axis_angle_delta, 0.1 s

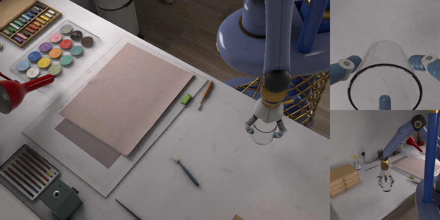R 153 428 106, 0 1 -100, 36 93 1, 68, tips 0 -42 146, 37 21 146, -37 21 146. Camera 463 1042 1223, 0 -55 -83, -99 12 -8

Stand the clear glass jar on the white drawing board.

position: 0.0 0.0 0.2; rotation: -0.99 -0.06 0.09 0.2; gripper: 5.4; thumb: 0.0 2.0 -0.5; index: -2.6 -1.5 -0.9; middle: 2.6 -1.5 -0.9
